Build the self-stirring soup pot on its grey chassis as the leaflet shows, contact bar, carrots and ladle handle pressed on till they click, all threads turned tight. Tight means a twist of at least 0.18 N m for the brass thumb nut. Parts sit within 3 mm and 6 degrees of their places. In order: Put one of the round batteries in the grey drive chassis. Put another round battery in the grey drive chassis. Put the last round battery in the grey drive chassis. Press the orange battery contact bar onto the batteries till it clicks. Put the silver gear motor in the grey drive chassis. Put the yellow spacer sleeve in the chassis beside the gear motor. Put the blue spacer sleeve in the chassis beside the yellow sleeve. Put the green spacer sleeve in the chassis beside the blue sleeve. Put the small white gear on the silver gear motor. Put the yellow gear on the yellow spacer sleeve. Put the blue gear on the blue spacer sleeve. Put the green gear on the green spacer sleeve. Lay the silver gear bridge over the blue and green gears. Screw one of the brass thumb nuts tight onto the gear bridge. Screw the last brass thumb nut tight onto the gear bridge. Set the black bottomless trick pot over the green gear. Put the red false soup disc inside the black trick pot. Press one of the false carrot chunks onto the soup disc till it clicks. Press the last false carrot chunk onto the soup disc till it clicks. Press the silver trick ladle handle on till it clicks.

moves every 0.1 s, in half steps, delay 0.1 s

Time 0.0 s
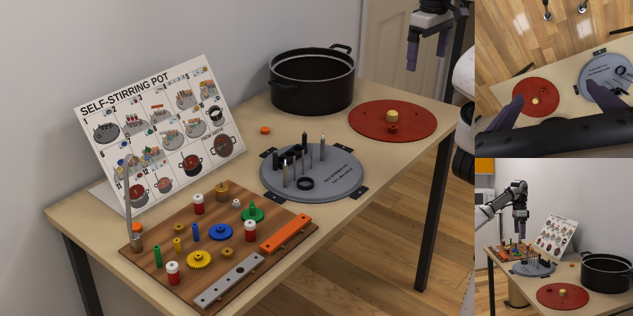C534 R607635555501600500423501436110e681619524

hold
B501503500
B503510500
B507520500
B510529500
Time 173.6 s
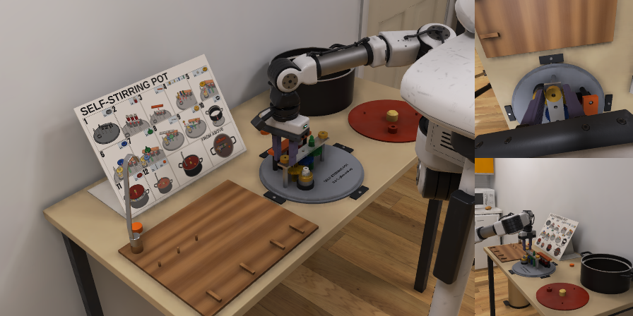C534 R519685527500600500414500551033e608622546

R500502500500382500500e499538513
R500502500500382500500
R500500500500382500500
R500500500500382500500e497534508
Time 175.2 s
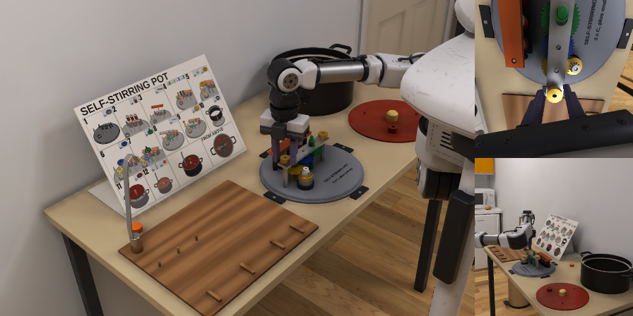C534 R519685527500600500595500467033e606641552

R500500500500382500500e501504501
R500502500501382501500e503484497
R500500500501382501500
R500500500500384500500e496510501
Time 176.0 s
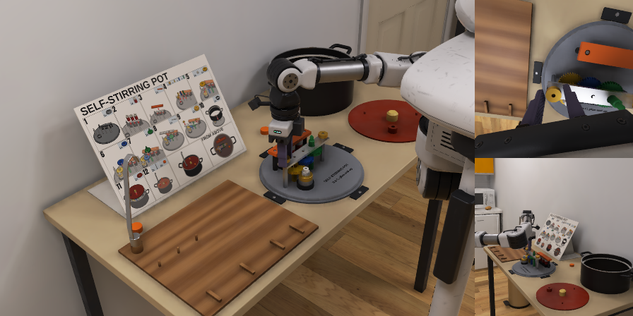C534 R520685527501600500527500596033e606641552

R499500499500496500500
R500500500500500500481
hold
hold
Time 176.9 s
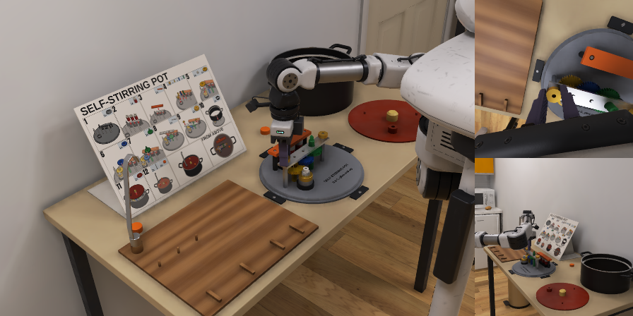C534 R519685527501600500522500597023e605642552

R500500500500588500500e507476496
R501500501500612500500
R500500500500618500500e507466493
R500500500500618500500
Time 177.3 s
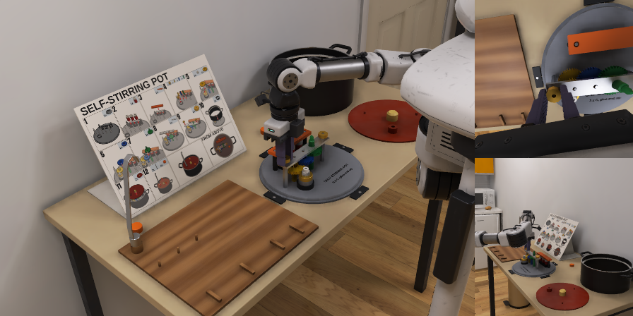C534 R519685527500600500568500574023e606638551

R500500500500618500500e504460490
R500500500500618500500
R500500500500618500500e506460489
R500500500499616499500
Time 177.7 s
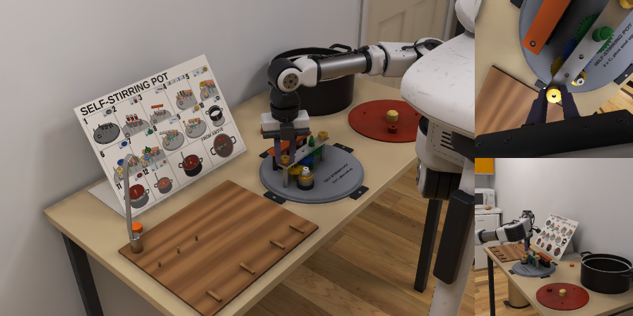C534 R519685527500600500600500499023e608631549

R500500500499616499500e501458487
R500500500499618499500e501478493
R500500500500618500500e500492497
R499500501500618500500
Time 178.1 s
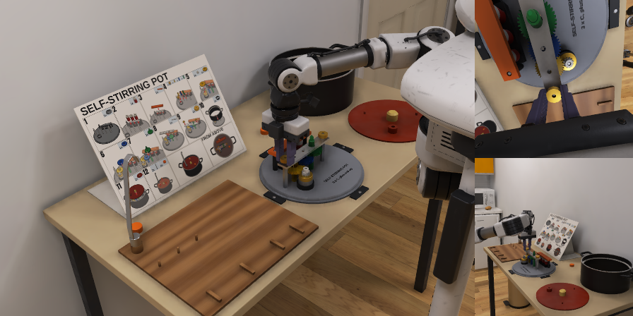C534 R520685527500600500566500425023e608624547

R499500501499618499500e499502501
R499498501499618499500
R499498501500618500500e499512504
R499498501500618500500
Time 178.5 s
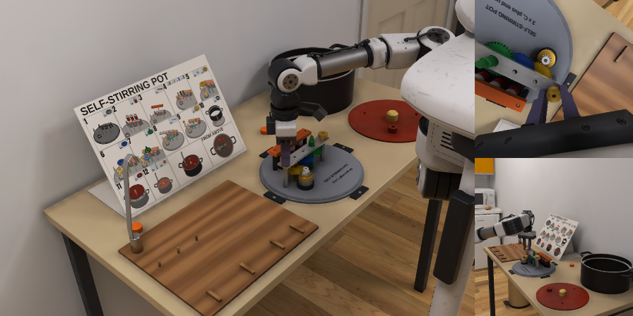C534 R520685527500600500489500401023e608623547

R499498501499618501500e499506501
R499498501500618500500e500500500
R499498501500618500500
R499498501500618500500e501504501
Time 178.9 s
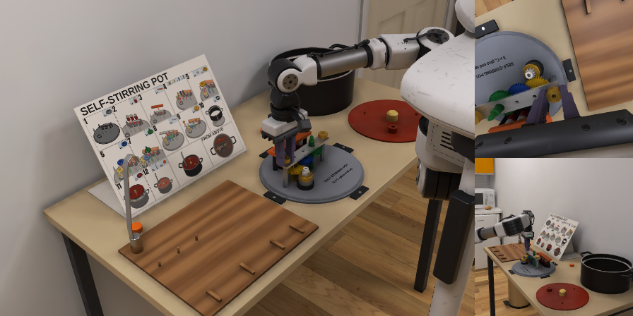C534 R520685526500600500419500442023e608624547

R499498501500618500500
R500498503500618500500e500508503
R500498503500618500500
R500498503500618500500
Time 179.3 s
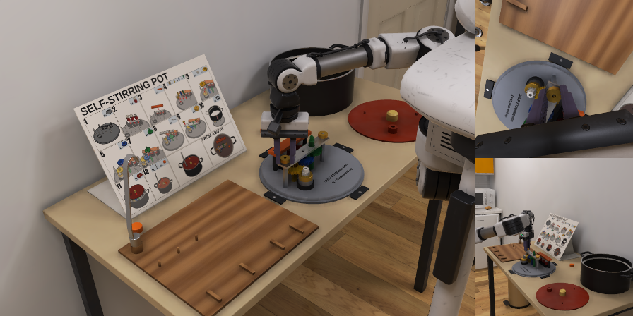C534 R519685526500600500402500521023e608624547

R500498503500610500500
R500498503500572500500
hold
hold
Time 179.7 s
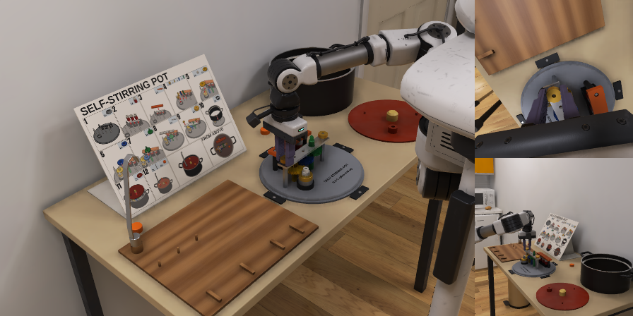C534 R519686526500600500440500580023e608620546

hold
R500498503500500500510
hold
hold
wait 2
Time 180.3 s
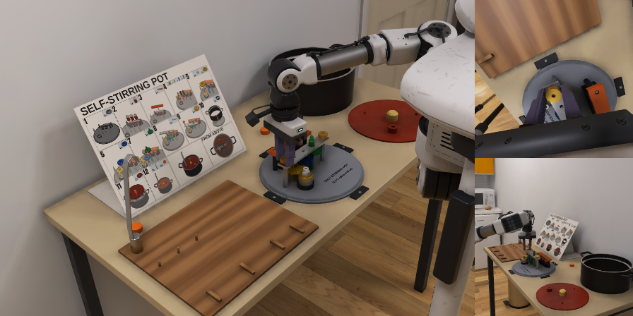C534 R519685527500600500442500582033e608620546

hold
R501500499500474500500
R501500499500430500500
R500500500500396500500e496536513
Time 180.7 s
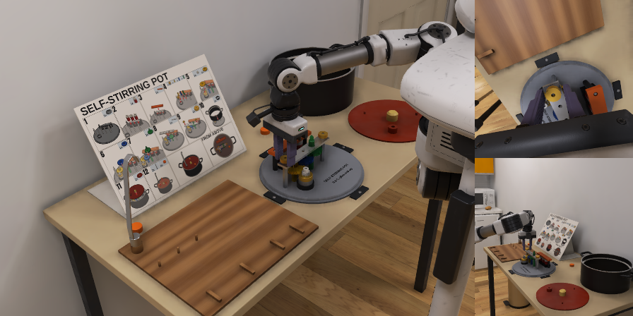C534 R520685527500600500433500574033e608621546

R499502499500384500500
R499500499500382500500
R500500500500382500500e496534510
R501500501501382501500
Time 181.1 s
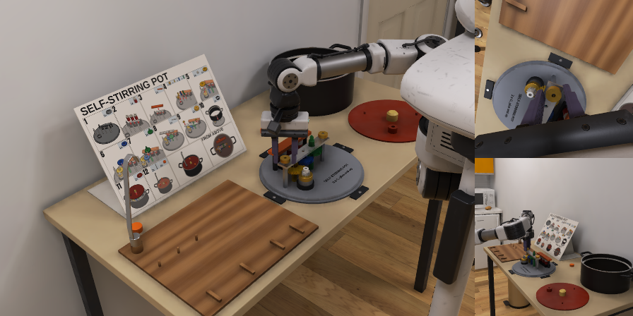C534 R519685527500600500400500501033e608629549

R500500500501384501500
R500502500500384500500e494534508
R500502500501382499500
R500500500500382500500
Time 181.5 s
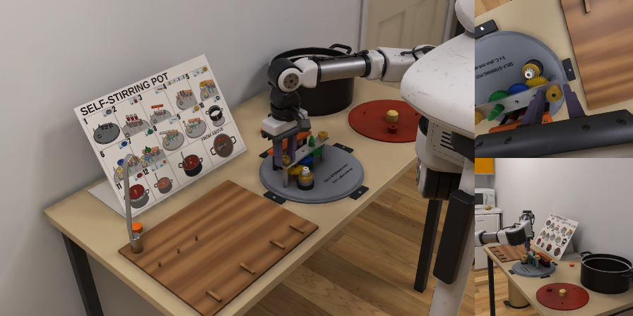C534 R519685527500600500432500427033e607636551

R500500500500382500500e494532506
R500500500500382500500
R499500499501382501500e499494499
R500500500501384501500e503484497
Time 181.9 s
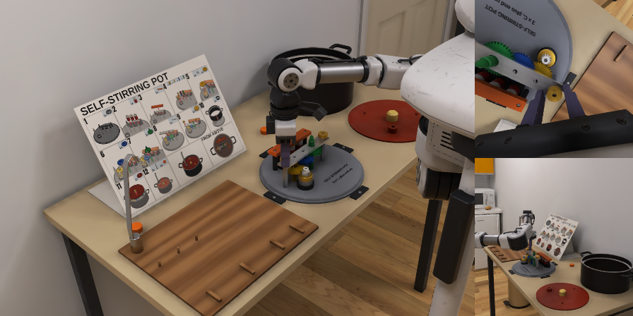C534 R519685527500600499509499400033e606643552

R501500501501384501500
R501500499500382500500e499508501
R500502500500382500500e501490499
R500500500500382500500e499490499
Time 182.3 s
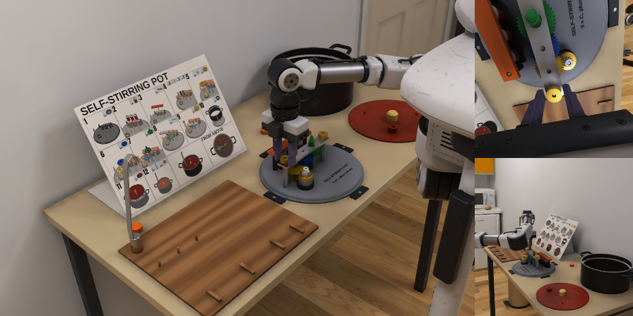C534 R519685527500600500580500440033e606643552

R500498500501382501500
R500500500501382501500e500500500
R500500500500382500500e501488499
R500500500500384500500
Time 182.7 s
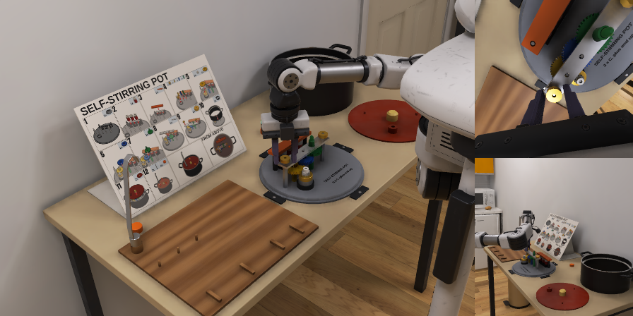C534 R519685527500600500598500519033e606642552

R500500500500382500500e499506501
R500500500501382501500e504490499
R500500500501382501500e499494499
R500500500500408500500
